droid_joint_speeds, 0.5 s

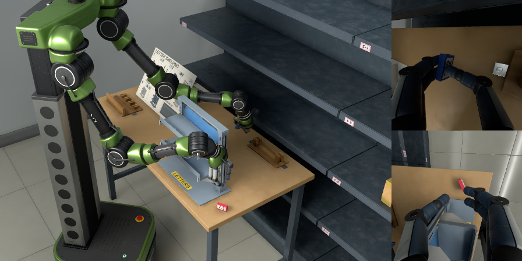R joints 6 19 96 36 -81 122, 654 -217 168, 22 1 -98, -58 -80 -14, 26, tips 0 -22 145, 12 21 147, -12 21 147. L joints 2 33 56 -5 -69 127, 674 334 51, -14 58 -81, 66 -55 -51, 3, tips 0 -12 134, 12 -32 149, -12 -32 149. Torso joints 617. Base. Camera 832 -1674 1421, -16 81 -57, 98 19 0

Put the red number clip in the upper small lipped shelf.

[-0.01, 0.03, -0.12, 0.02, -0.04, -0.10, 0.80, 0.000, 0.000, 0.000, 0.000, 0.000, 0.000, 0.000, 0.000, 0.000, 0.06, -0.05, 0.16, 0.05, -0.10, -0.22, 1.00, 0.000, 0.000, 0.000, 0.000, 0.000, 0.000, 0.000, 0.000, 0.000, 0.000, 0.000, 0.000, 0.000]
